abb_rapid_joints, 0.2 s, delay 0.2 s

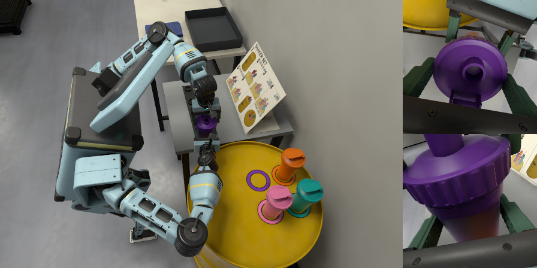R joints 110 48 -97 118 -35 9 -67, 468 -1 136, 18 96 -22, 98 -18 -1, 74. L joints 154 10 -111 92 -56 77 156, 470 -1 205, 4 -1 -100, -99 10 -4, 95. Torso joints 398. Base. Camera 289 -697 1078, 13 58 -80, 98 -21 1
T_ROB_R: MoveAbsJ [109.8,47.8,-97.5,118.2,-35.4,8.6,-66.6], vmax, fine, tool0;
T_ROB_R: g_MoveTo 74.0;
T_ROB_L: MoveAbsJ [153.8,9.8,-110.9,91.6,-55.7,76.7,155.5], vmax, fine, tool0;
T_ROB_L: g_MoveTo 95.0;
Set_torso [398.2];
Set_base [0.0,0.0,0.0];

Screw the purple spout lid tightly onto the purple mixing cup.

T_ROB_R: MoveAbsJ [109.6,47.9,-97.2,118.2,-35.5,8.8,-66.8], vmax, fine, tool0;
T_ROB_R: g_MoveTo 64.3;
T_ROB_L: MoveAbsJ [152.7,9.3,-111.2,90.8,-55.2,77.2,155.0], vmax, fine, tool0;
T_ROB_L: g_MoveTo 85.6;
Set_base [-0.1,0.0,0.0];
